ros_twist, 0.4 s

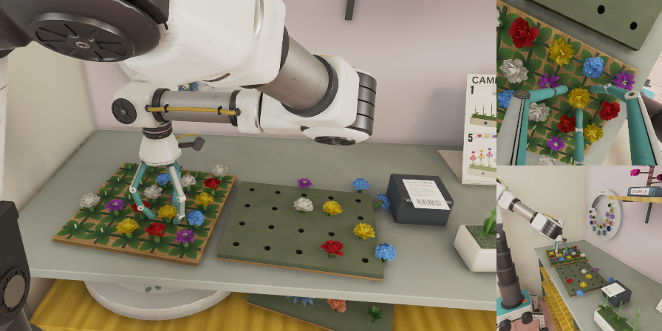R 444 -88 45, 0 0 -100, -98 22 0, 54, tips 0 -34 199, 28 17 199, -29 17 199. Base. Camera -250 -329 604, 85 7 -52, 9 -100 1

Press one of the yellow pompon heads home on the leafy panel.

twist: {linear: {x: 0.001, y: 0.000, z: 0.010}, angular: {x: 0.00, y: 0.00, z: 0.00}}
gripper: {position: 0.056}
thumb: {thumb_x: 0.000, thumb_y: 0.000, thumb_z: 0.000}
index: {index_x: 0.000, index_y: 0.000, index_z: 0.000}
middle: {middle_x: 0.000, middle_y: 0.000, middle_z: 0.000}
cmd_vel: {linear: {x: 0.000, y: 0.000}, angular: {z: 0.000}}
